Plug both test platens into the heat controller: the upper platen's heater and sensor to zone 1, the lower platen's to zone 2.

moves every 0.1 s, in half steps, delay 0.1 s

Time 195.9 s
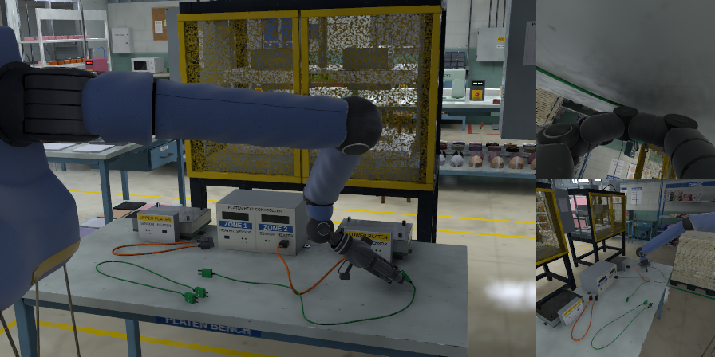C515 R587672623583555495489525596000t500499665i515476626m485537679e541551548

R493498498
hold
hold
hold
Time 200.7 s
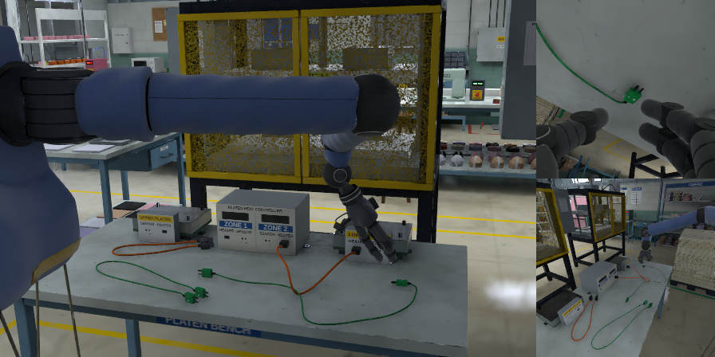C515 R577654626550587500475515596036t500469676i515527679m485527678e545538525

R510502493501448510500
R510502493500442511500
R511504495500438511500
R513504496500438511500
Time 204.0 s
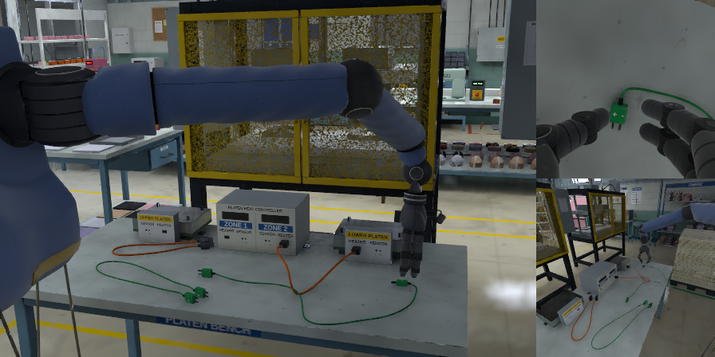C515 R592664626492599491484489402035t500470676i515528678m485528678e541532551

R496496498
hold
hold
R497496500
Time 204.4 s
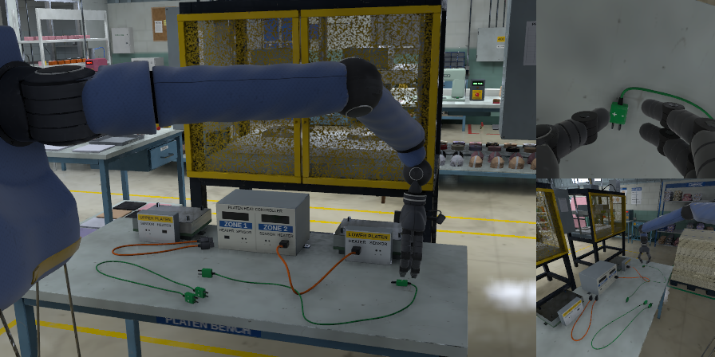C515 R592664626492599490484489402035t500470676i515528678m485528678e541531551

R496500501501500499500
R496504501
R496506501
R494506503501498499500
R494508503
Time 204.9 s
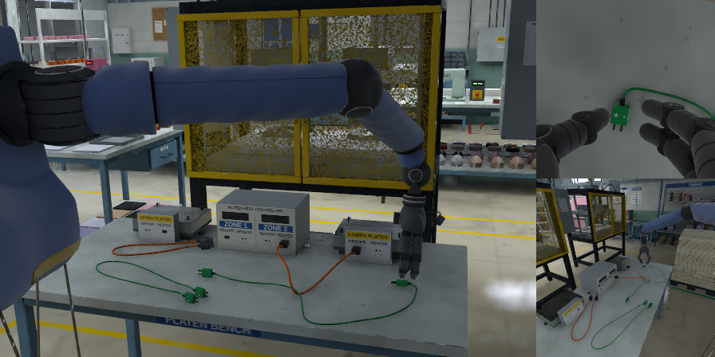C515 R592665627492599491484490402035t500470676i515528678m485528678e541532552

R496508501501500499500
R494506503501500499500
R494506503
R496506501501500499500
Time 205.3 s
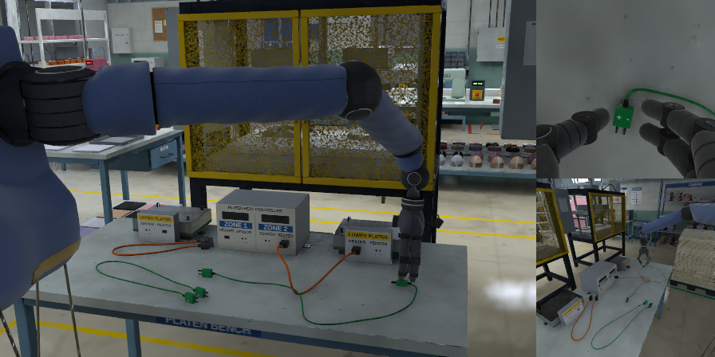C515 R592668628493599492485491402035t500470676i515528678m485528678e541533552

R496506501
R496506498e497524511
R497506500e497528514
R499508496e497526514
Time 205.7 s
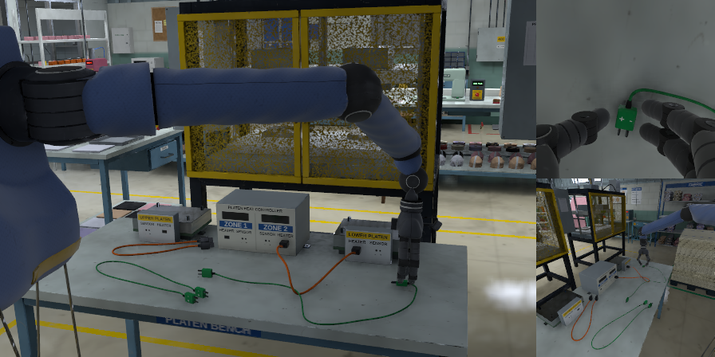C515 R591670629494600492485491402035t500470676i515528678m485528678e541535552

R499508499
R496508498
R496508498
R497502497
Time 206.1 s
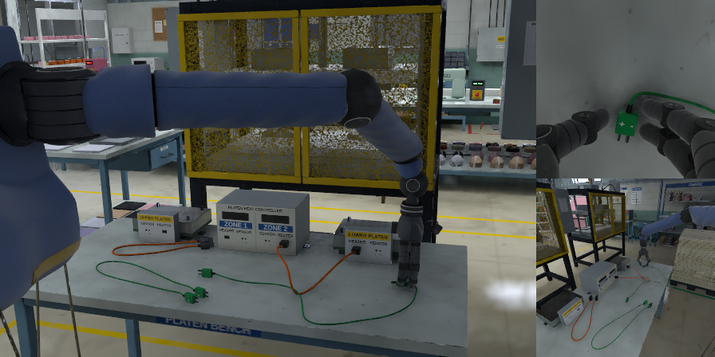C515 R591673629494599492485491402035t500470676i515528678m485528678e540538552

R497494497
hold
hold
hold
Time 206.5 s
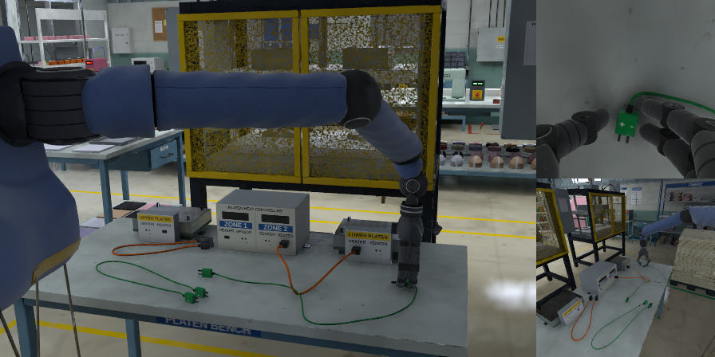C515 R591673629494600493485492402035t500470676i515528678m485528678e541538552

hold
hold
Rt500512501i500489500m500492502
Rt500518498m500484496
Rt500518497i500489500m500483495
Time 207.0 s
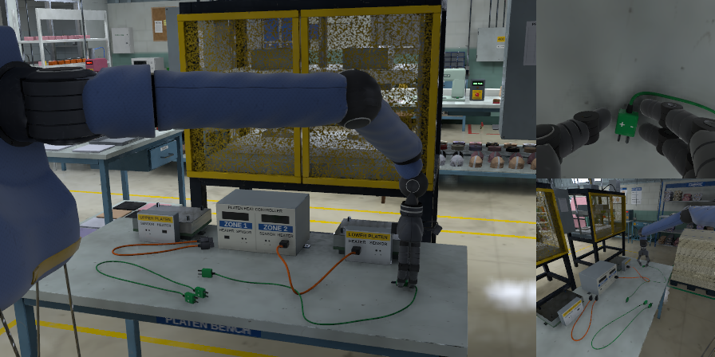C515 R591673629494600492485491402026t500475677i515523679m485525679e541538552

Rt500520494i500488498m500482493
Rt500522492i500487498m500482493
Ri500486497
Ri500486496
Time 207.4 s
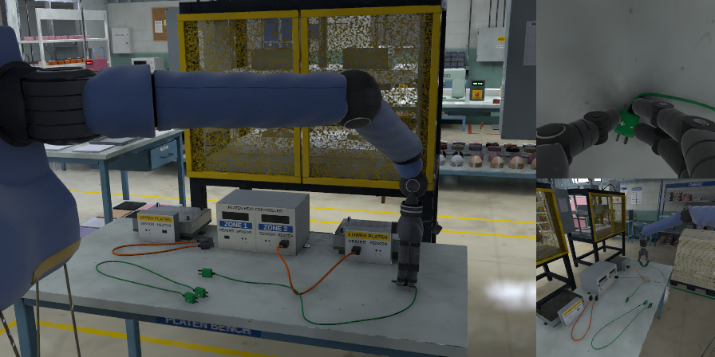C515 R592673629494600492485492402014t500483677i515517680m485521678e541537552

Rm500481492
hold
hold
R496480496
R496458496
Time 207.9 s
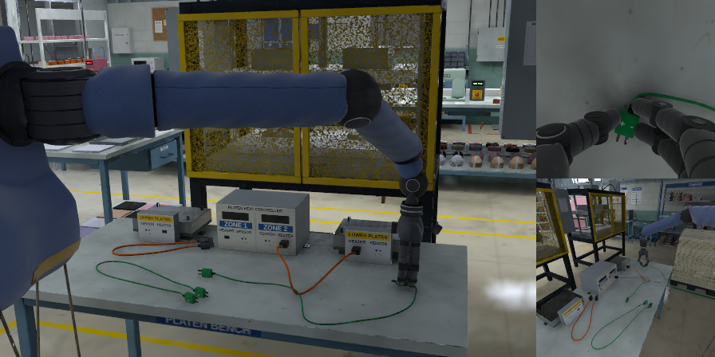C515 R592672629494600492485491402013t500483677i515516680m485521678e541537552

R496436498
R496422498500502500500i500495498
R493414501500510500500i500496499
R486418505500524500500
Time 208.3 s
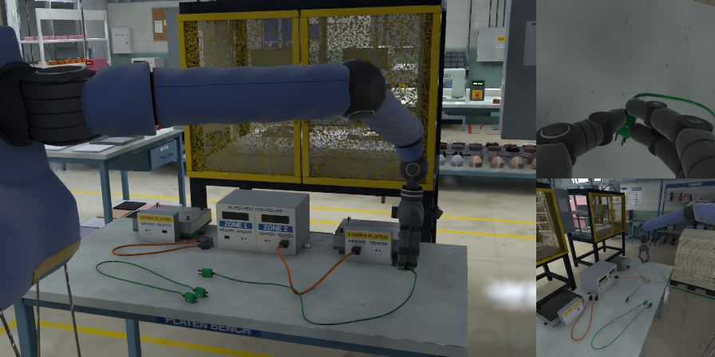C515 R591659628494600493483492402001t500489675i515509678m485516675e542532548

R478442512503538500500i500497499
R474470513503550500500
R474490516501556499500
R473496518501558499500e501512499
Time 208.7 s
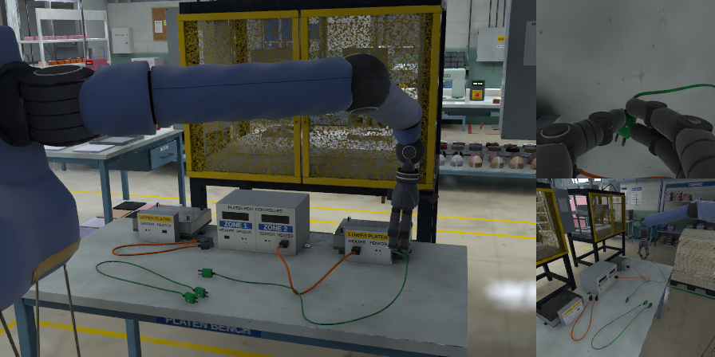C515 R588650631493600496460494409001t500489675i515509678m485516675e543529542

R473500518501558499500e503510497
R473500515503558497500e502512493
R471500516503558497500e502510496
R471498516503558497500e500514497
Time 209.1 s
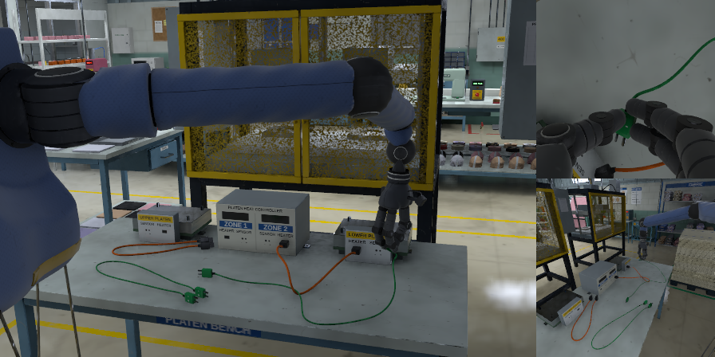C515 R582650635495600501422496437002t500489676i515509678m485516675e543531539

R470498518501558499500e501516501
R471500516501558499500e498516504
R473500518503558497500e500512503
R473500518502556496500e500508508
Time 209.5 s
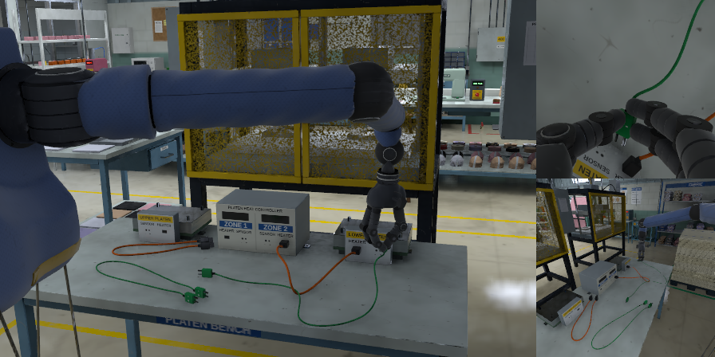C515 R577651639498600504403499475002t500488676i515509678m485516675e543533537

R474508519500554497500
R478514529500550497500
R492526538501536499500
R499544542500522500500
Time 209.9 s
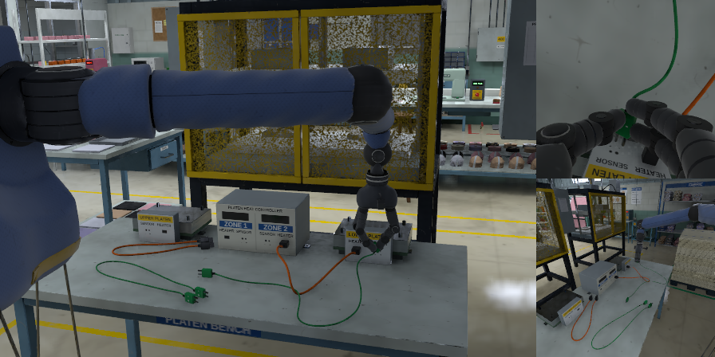C515 R573654645502600504401501512002t500488676i515509678m485516675e543534539

R504544540500510500500
R506534533
R504518519
hold
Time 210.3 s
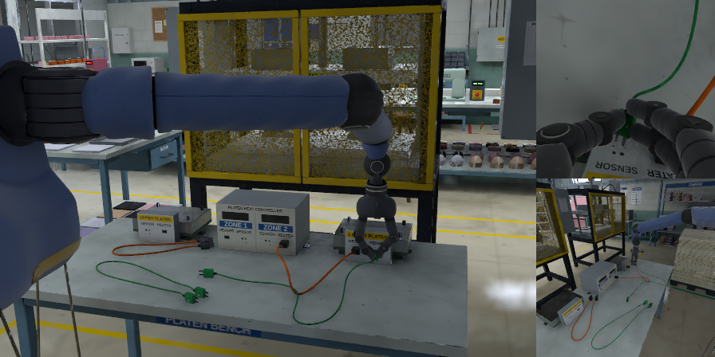C515 R574663653501600503402501519002t500488676i515509678m485516675e541539550

hold
hold
hold
R497496500497500494500
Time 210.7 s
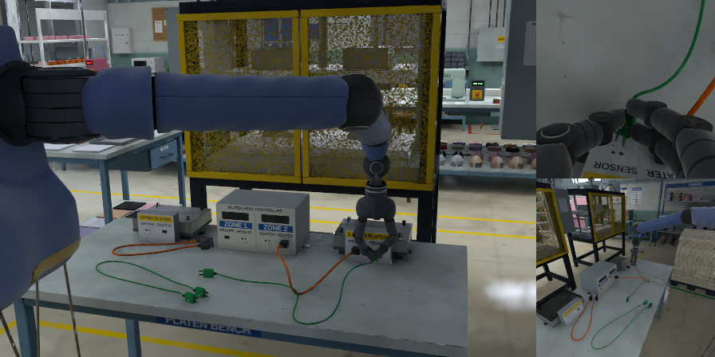C515 R574663653502600504402501519002t500488676i515509678m485516675e541539551

R497496503493500490500
R496494504492500488500
R494496503492500488500
R494496500492500488500
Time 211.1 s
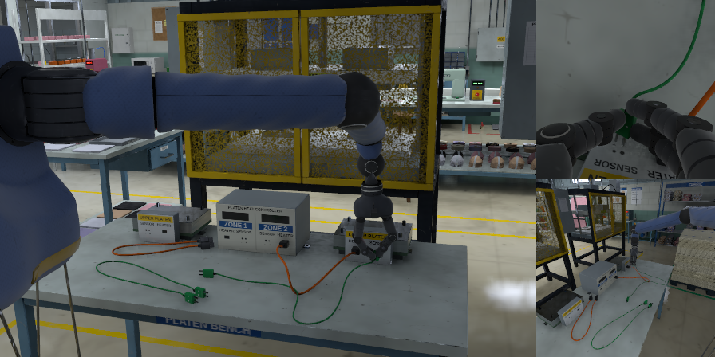C515 R574663654508600500402508518002t500488676i515509678m485516675e540539554

R496496498492500488500
R496496501492500488500
R494496503492498488500e489496541
R496496504490498487500
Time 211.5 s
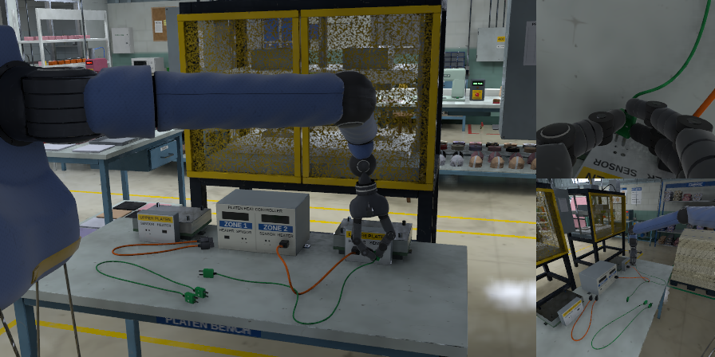C515 R574663654516599494403517518002t500488676i515509678m485516675e539538558

R496494501490500487500
R494496503492500488500
R496498501492500488500
R496498501492500488500
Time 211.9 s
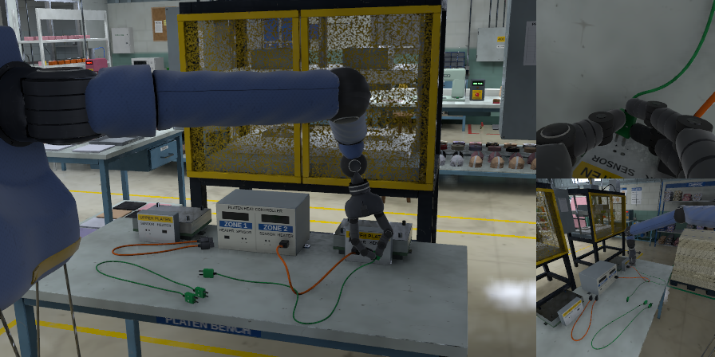C515 R574663654524596489405526515002t500488676i515509678m485516675e537537564

R494496503492500488500
R496496501492500488500
R494496500492500488500
R496498501490500487500
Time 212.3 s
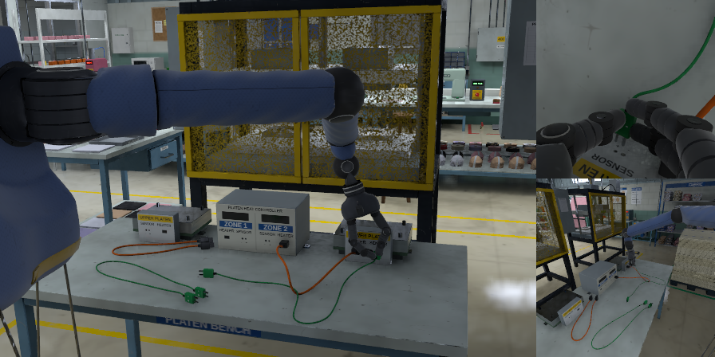C515 R574663655532593483407534514002t500488676i515509678m485516675e535537570

R494496503490500487500
R494496503492498488500e479494550
R496496501492498488500
R497494503492500488500e477498543
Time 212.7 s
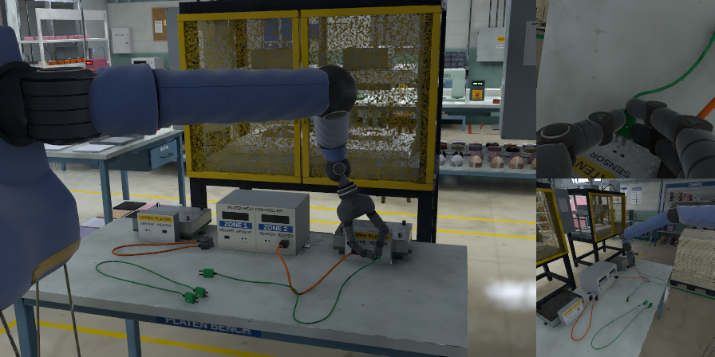C515 R574663655539589478410542511002t500488676i515509678m485516675e532536577

R496498501493500490500
R497498500496500493500
R497498497
hold
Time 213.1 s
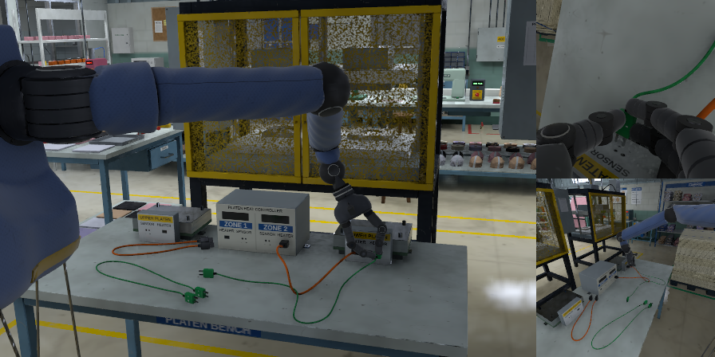C515 R574663656545586474413548509002t500488676i515509678m485516675e529536583

hold
R497496503
R498496507
R500496508
R501494513
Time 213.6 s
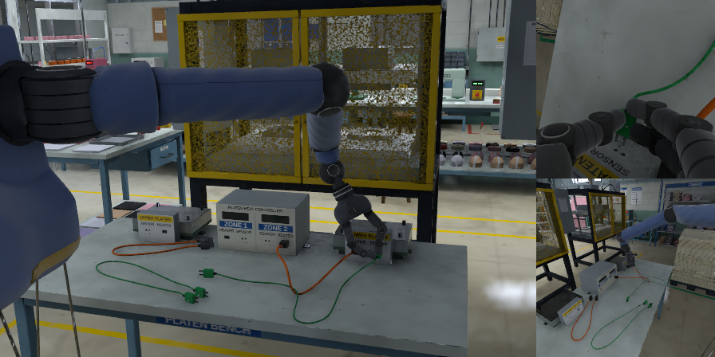C515 R574663656545586474413548509002t500488676i515509678m485516675e528536583

R501494516
R502496520
R502496523
R496496498501502499500
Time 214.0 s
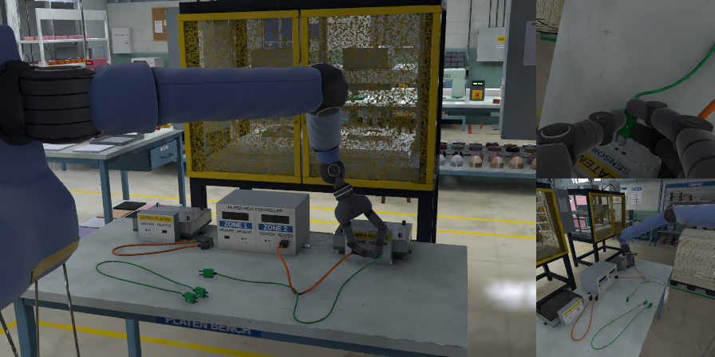C515 R574663656545586474412548507002t500489676i515510678m485517676e528536584

hold
R497496500501506499500
hold
R496494504
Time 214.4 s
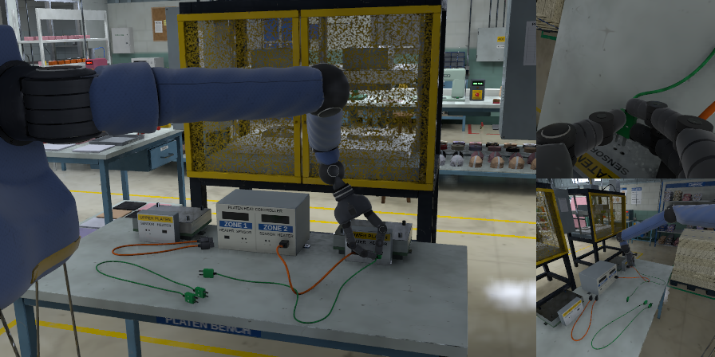C515 R574663656545586475412548506002t500489676i515510678m485516676e529536583

hold
R494494500501506499500
R490494493
R489496488
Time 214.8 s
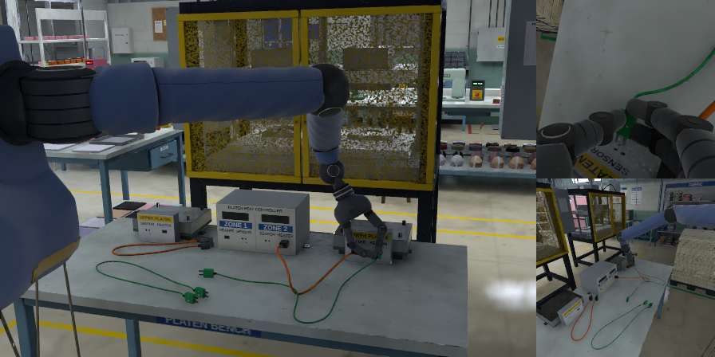C515 R574663656545586475413548507002t500489676i515510678m485516676e529536583

hold
hold
R496494496
hold
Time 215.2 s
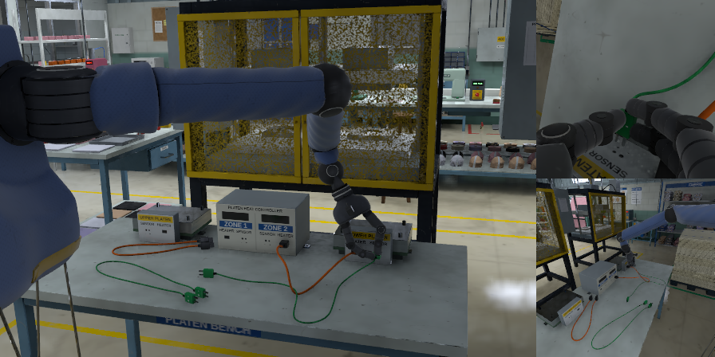C515 R573663655545586474413548509002t500489676i515510678m485516676e529536582

R496496490503500503500
R496494481508502509500
R497492473511506514500
R498492469514506517500
